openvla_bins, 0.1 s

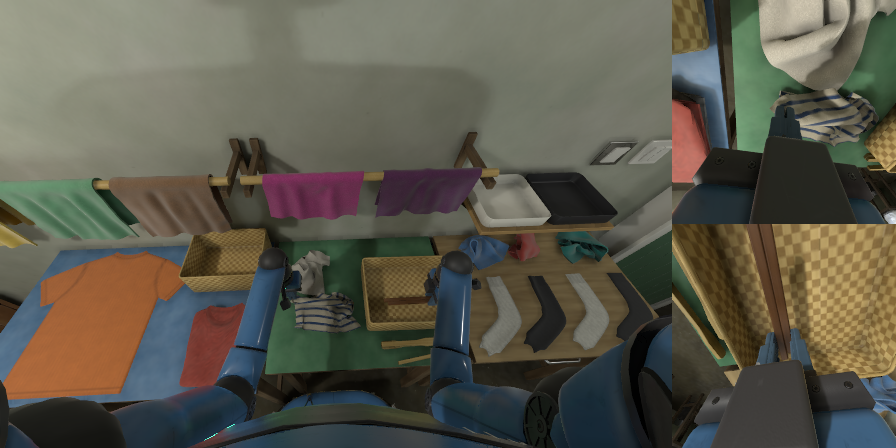R 317 246 856, -1 62 78, -5 -78 62, 21. L -146 238 870, 10 62 78, 99 -10 -5, 2. Base. Head -3 52. Camera 1684, 0 -62 -78

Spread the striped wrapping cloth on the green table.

129 134 138 128 128 128 35 125 132 132 128 125 130 12 128 128 128 128 128
